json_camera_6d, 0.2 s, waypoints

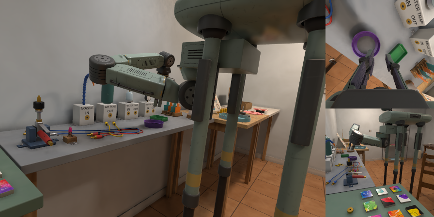R -32 -36 1079, -20 88 42, -16 -45 88, 30. Base. Camera 259, 9 -99 -14
{"arm": {"position": [-0.032, -0.036, 1.079], "rotation": [-0.966, -0.106, -0.235, -0.164, -0.454, 0.876], "gripper": 0.030}, "base": [0.000, 0.000, 0.000]}

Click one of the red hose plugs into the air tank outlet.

{"arm": {"position": [-0.087, -0.031, 1.052], "rotation": [-0.935, -0.117, -0.336, -0.259, -0.425, 0.867], "gripper": 0.030}, "base": [0.000, 0.000, 0.000]}
